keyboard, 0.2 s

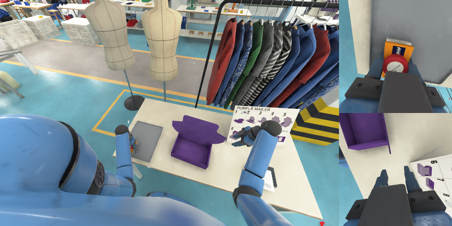R 400 684 339, -25 95 20, 37 -10 93, 44. L -285 858 379, 0 100 0, 97 0 -24, 54. Camera 882, 0 78 63, 100 0 0

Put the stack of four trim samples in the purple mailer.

L> r33 x10
